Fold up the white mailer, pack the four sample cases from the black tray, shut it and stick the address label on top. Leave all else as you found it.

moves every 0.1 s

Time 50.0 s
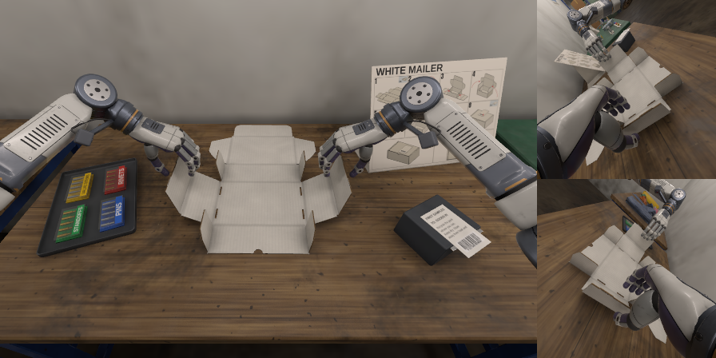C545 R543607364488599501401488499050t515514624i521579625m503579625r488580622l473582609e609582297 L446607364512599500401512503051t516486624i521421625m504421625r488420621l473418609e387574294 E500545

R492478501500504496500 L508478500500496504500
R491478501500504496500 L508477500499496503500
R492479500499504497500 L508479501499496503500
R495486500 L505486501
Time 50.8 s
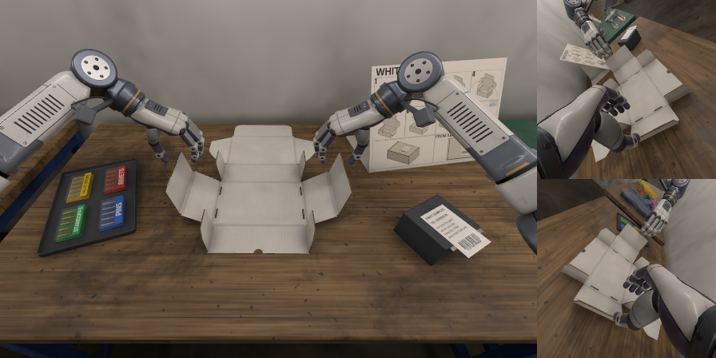C545 R540598364493600501400493504050t515514624i521579625m503579625r488580622l473582609e607577300 L449598365507600500400507498051t516486624i521421625m504421625r488420621l473418609e388570296 E500545

R487504473515499497500 L517506534503503502500e530494525
R484506464519498497500t500505500i500495500m500495500r500495500 L524507542504504503500t500495500i500505500m500505500r500505500l500505500e541491532
R484507464519498497500t500501500i500499500m499500500r500497500l500496500 L524508542504504503500t500496500i500503500m499503500r500503500l500503500
R484506465519498498500t500508499i500496500m500498500r500498500e520503477 L522514535504504503500t500499500i500501500m500501500
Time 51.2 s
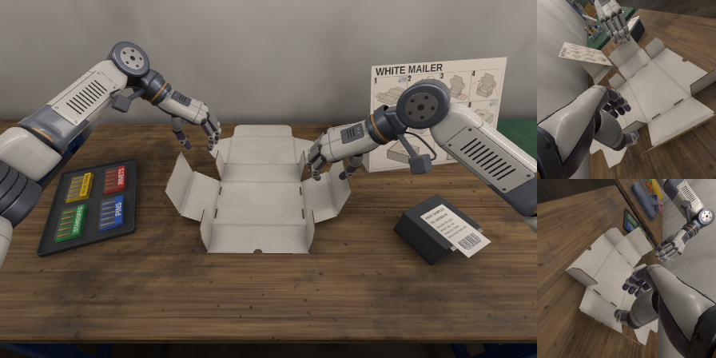C545 R534600351497596527400497501040t515519624i521574625m504574625r488574622l473576609e615580291 L458601381504600504400504503039t515481624i521427625m504427625r488426621l473424609e403567308 E500545

R483507467518497498500t500502500i500498500 L519521527505504503500t501490499i500505499m500503499
R485511469518497497500t500507499i500495499m500497500 L516528515505504503500t500498500i500501500m500501500
R487515475518498497500t500498500i501500500m500499500 L513530504504504503500t501490498i500506499m500504499
R489519481518498497500i500501500 L507521500503503502500t499503501i500498501m500500501
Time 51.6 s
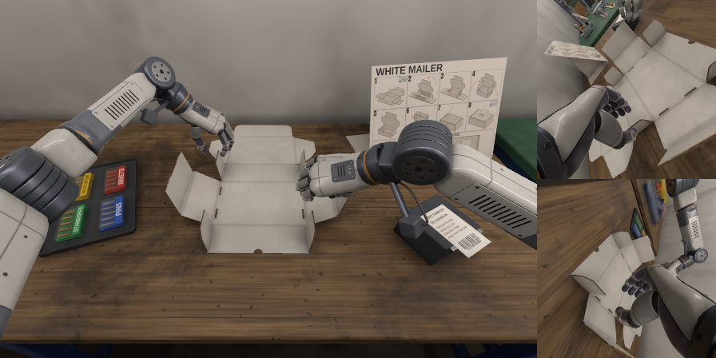C545 R528604340500586551400502497033t515524624i521571625m504572625r488573622l473575609e621582284 L464612387500600510400499509029t516474623i521431625m504429625r488427621l473425609e414569312 E500545

R491523486518497498500
R493526489519497498500
R494526491518498497500 Lm500499500
R496517494512499498500 Lt500501500
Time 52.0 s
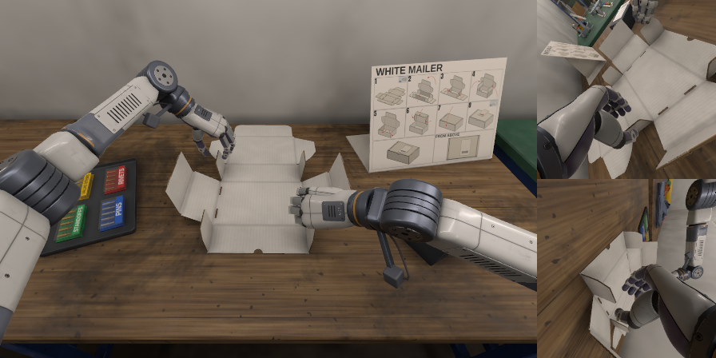C545 R525614337501571571400506495036t515521624i521572625m504572625r488573622l473575609e623589276 L464612387500599510400499509036t515478625i521428626m504428626r488427621l473425609e414570312 E500545

L500500500
hold
hold
hold
R500509502t500504500i500495500m500495500r500495500l500496500 L500508501t500495500i500506500m500506500r500505500l500505500
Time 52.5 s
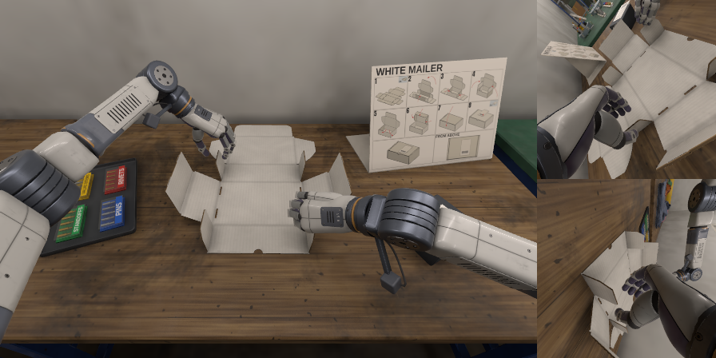C545 R525614336501569572400506495036t515521624i521572625m504572625r488573622l473575609e623591275 L464613387500599511400499509036t515479624i521428626m504428626r488427621l473425609e414570312 E500545

R499518504 L499516502
R499523505i500495500m500495500r500495500l500496500 L500521503t500495500i500506500m500506500r500505500l500505500
R500521505t500503500i500495500m500495500r500495500l500495500 L500519503t500495500i500506500m500506500r500505500l500505500
R501515503t499503500i500495500m500495500r500495500 L500514501t500495500i500506500m500506500r500505500l500505500
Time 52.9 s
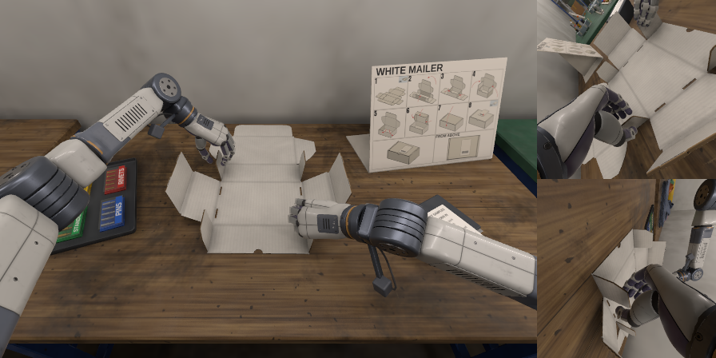C545 R525622338501569572400506495026t516525624i521567625m504566625r488567622l473570609e622594273 L464620388500599510400499509024t515473624i521435626m504435626r488433621l473431609e416573312 E500545

R500510501i500495500m500495500r500495500l500495500 L500509501i500506500m500506500r500505500l500505500
R499504501t500503500i500495500m500495500r500495500l500495500 L501504500t500496500i500507500m500506500r500505500l500505500
R497501502t500503500i500495500m500495500r500495500l500494500 L502502500t500495500i500506500m500506500r500505500l500505500
R497499502t500504500i500495500m500495500r500495500l500494500 L502500500t500495500i500507500m500506500r500505500l500505500
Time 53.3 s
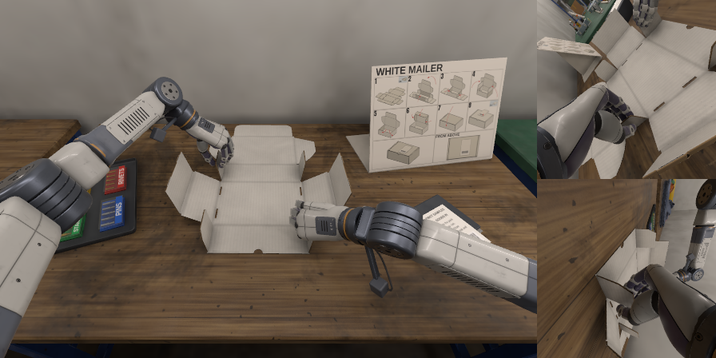C545 R524624339501569572400506495016t515529624i521560625m504560625r488561622l472563610e622595273 L464622388500599511400499509011t515468625i521443626m504442626r488439622l473437609e416574312 E500545

R497499501t500504500i500495500m500495500r500495500l500494500 L502500500t500495500i500507500m500506500r500505500l500505500
Rt500504500i500495500m500495500r500495500l500494500 Lt500495500m500505500r500505500l500505500
Rt500504500i500494500m500495500r500495500l500494500 Lt500495500m500504499r500505500l500505500
Rt500504500i500494500m500495500r500495500l500495500 Lt501491497i499506497m500502498r500509500l500509500
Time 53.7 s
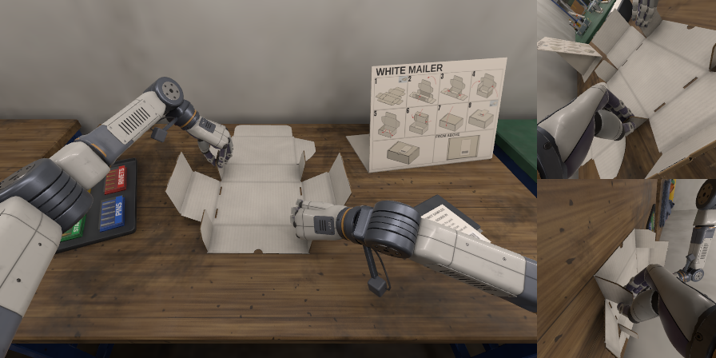C545 R524624339501569572400506495004t515534624i521553626m504553625r488554622l472555610e621595274 L465622388500599511400499509000t515464625i521448626m504449626r488446622l472444609e417574312 E500545

Rt500504500r500496500 Lt503477490i498514494m500505497r500508500
Rt500504500 Lt505464480i498522489m501509494
R500501500t501507498i500494498m500498499r500495500l500496500 Lt505463478i498524488m501510494r501506497
R500504500t503522491i499486494m500494497 L500503500t505463479i499525487m501511494r501507496
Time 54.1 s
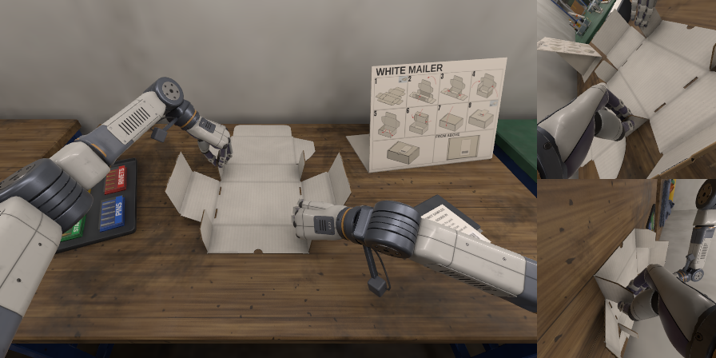C545 R524624339501569572400506495000t515536625i521552626m504551625r487550622l472552610e621595274 L465622388500599511400499510000t516460624i520448626m505449625r487451622l472451609e417574312 E500545

R500507500t505535481i498478489m501491494 L500506499
R500509500t505537479i497477488m501490494 L500507499t504464479
R500510501498500500500t506537479i497476487m501489494r501494497 L500509499i497524488
R501508504492500499500r502493496 L499509497503500500500
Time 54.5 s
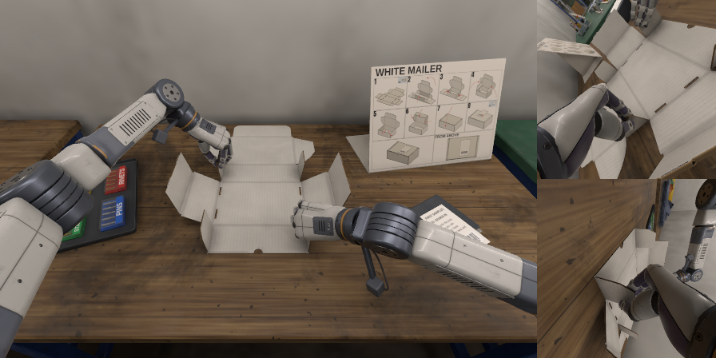C545 R523625340500569572400506494000t514538623i521550625m505550625r487548622l472549610e621596274 L465622389501599512400499510000t516461624i521449626m507450624r487452622l473451609e417575313 E500545

R501506509486501498500 L499508493506500500500e476507488
R501505514481501497500 L498507490509499501500
R501505519479501497500r500496498 L499508488510499501500
R501506520477502497500 L499508488512500500500
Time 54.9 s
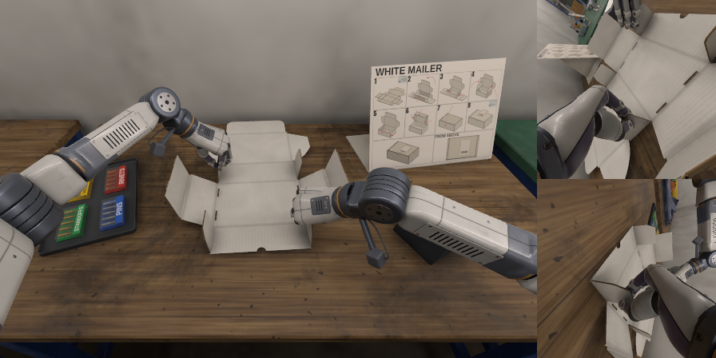C545 R523624344503584554400507494000t515538623i521549625m507550625r488546621l472549610e618592283 L465622385500597526400497509000t516460623i521449626m507450625r487452622l473451609e406577308 E500545

R501507520476502497500 L499507487512500500500
R501509520475502496500 L499508487512500500500
R502511521475501496500 L500510487513500500500i497525487r502507497
R501514521474501497500 L500511487513501500500
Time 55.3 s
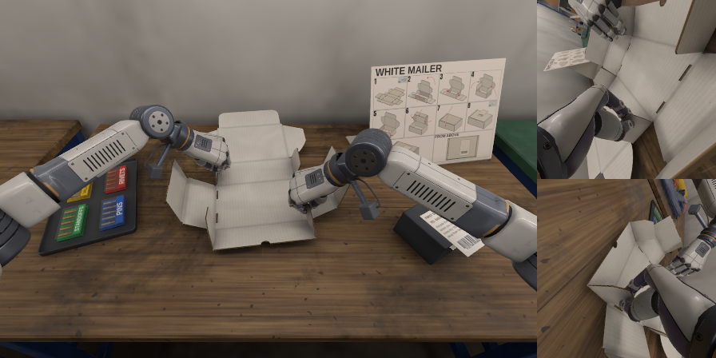C545 R523624350507597524401509492000t514539623i521549625m507551625r487545620l472549610e609588295 L465622381500590544400496507000t516460623i521448626m507450625r487452622l473451609e396580300 E500545

R502517521475502497500 L500513487512501500500
R503521518480502497500 L500514488509501500500
R503523514487501497500 L500516488505501500500
R504525511 L500517489
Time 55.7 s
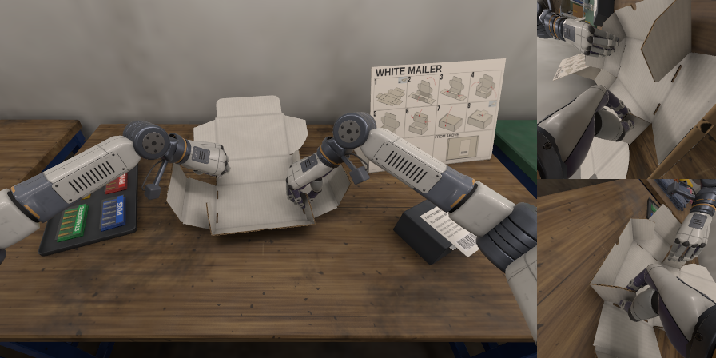C545 R523626355509600502401509492000t514540623i521549625m507552626r486548622l472549610e599587303 L465622377500583556400495508000t515461623i521448626m507450624r487453621l473451609e390582294 E500545

R505527509 L501518490
R505527506 L500518493
R505525504 L500519494497500500500
R505522501
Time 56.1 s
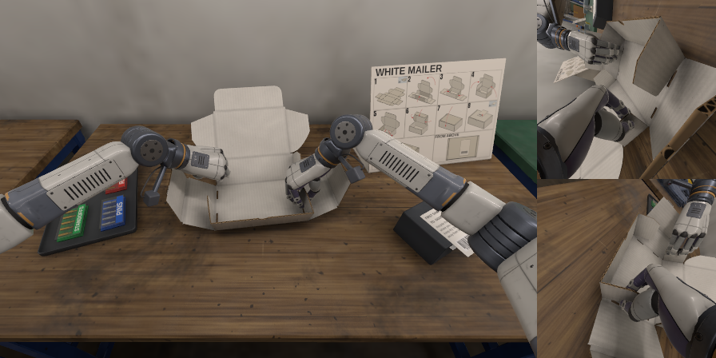C545 R523629358509600501401509492000t513540623i521549625m507553626r485551624l472549610e596588304 L465623375501582557400496507000t515461623i521448626m507450624r487453621l473451609e388583292 E500545

hold
R505518499
hold
hold
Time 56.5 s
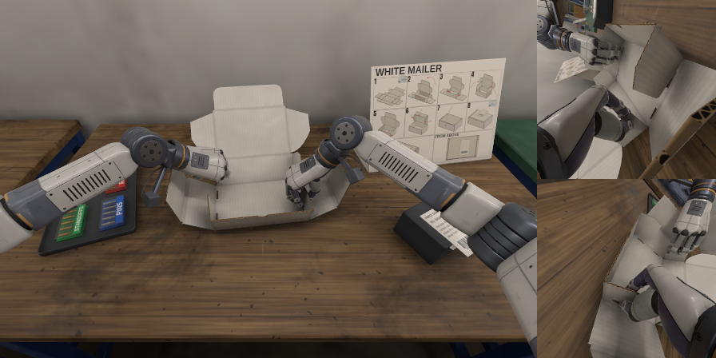C545 R523630358510600502401510492000t512539623i521549625m507552626r485551624l472549610e596588304 L465623374501582557400496507000t515461623i521448626m507450624r487453621l473451609e387583291 E500545

hold
hold
R504515499498497499500 L499517496496498501500
R503516501498495499500 L498517494496496501500
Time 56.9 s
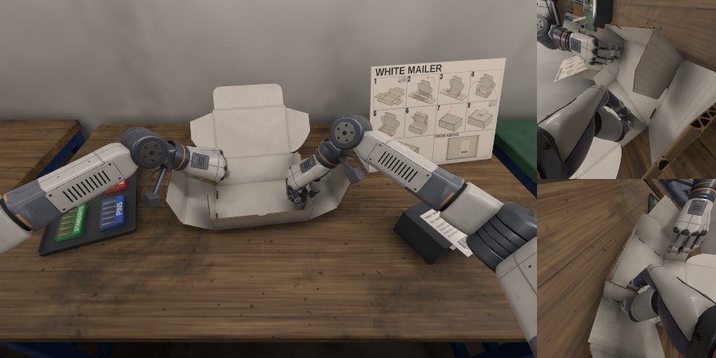C545 R523630358509600501401509490000t512539623i521549625m507551625r485552624l472549610e596588304 L465623374499582557400496505000t515461623i521448626m507450624r487453621l473451609e387583291 E500545

R503516502499494499500 L497517492496495500500
R503515502500495499500 L496516492496495500500e495499495
R503514502500495499500 L497515493496495500500
R502514502499495499500 L497513494497495501500
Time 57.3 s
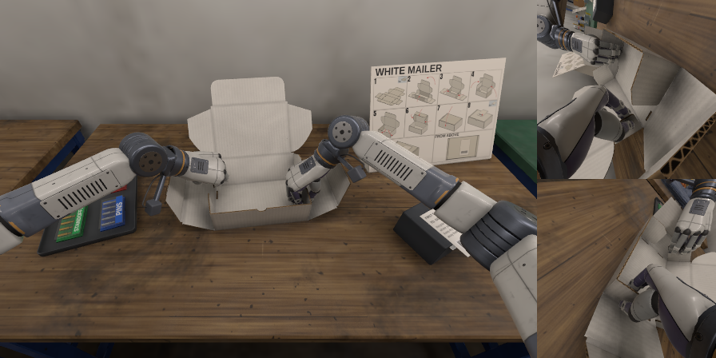C545 R523632359510600502402510483000t513538623i521549625m507550625r486549622l472549610e594588305 L464624371496582557400496499000t514461623i521449626m507450624r487453621l473451609e385582289 E500545

R502514503499495499500 L497513494497495501500
R502513502500496499500t507538479m498489494r502495498 L497512494497496500500
Lt507462479i498523488m498509496r502506497
hold
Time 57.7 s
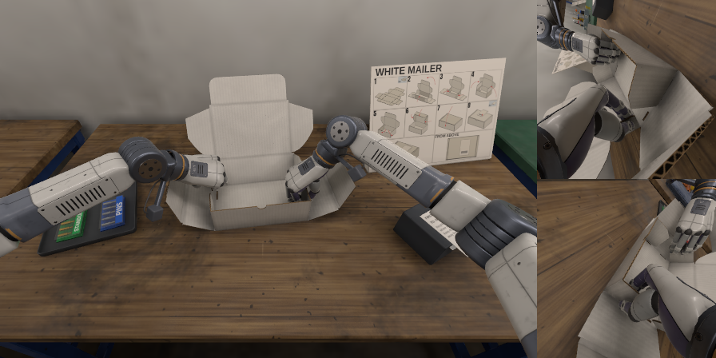C545 R523633360510600502403510479000t514538623i521549625m506549625r487548622l472549610e592588306 L463625370494582557400496495000t513462623i521449626m506450624r487452622l473451609e384582288 E500545

R502510502
hold
hold
L497513496499499501500
R502511501500499499500 L495517492501499501500
